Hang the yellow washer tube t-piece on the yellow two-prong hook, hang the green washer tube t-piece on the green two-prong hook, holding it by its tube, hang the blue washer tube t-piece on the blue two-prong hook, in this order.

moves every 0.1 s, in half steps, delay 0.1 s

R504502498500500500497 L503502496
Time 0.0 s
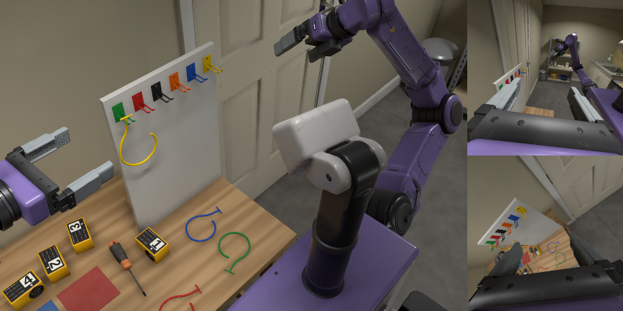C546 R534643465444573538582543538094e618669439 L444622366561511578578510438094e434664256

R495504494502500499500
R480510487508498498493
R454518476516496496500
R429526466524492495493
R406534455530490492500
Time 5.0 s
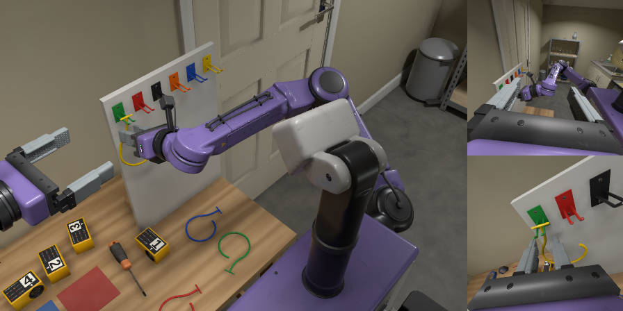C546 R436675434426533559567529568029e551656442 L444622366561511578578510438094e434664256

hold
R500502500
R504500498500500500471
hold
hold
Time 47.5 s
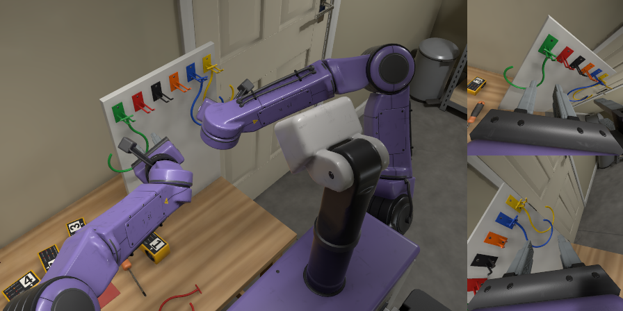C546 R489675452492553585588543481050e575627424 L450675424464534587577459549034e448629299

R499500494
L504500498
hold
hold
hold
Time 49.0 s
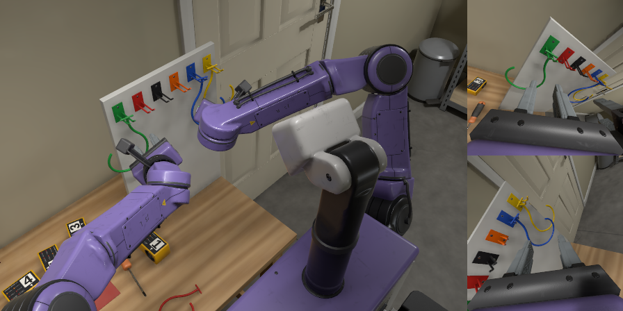C546 R488674452493553585588543481050e574627423 L450675424464534587577459549034e448629298

hold
hold
hold
hold
hold
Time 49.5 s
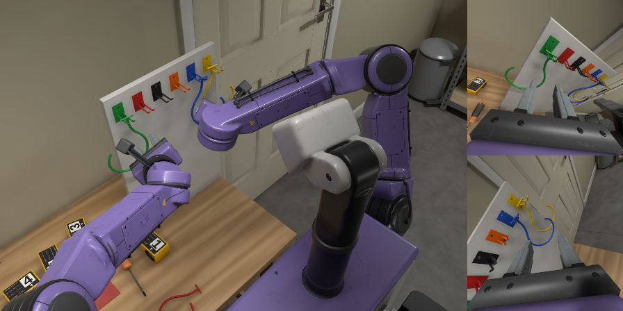C546 R488674452493553585588543481050e574627423 L450675424464534587577459549034e448629298

done
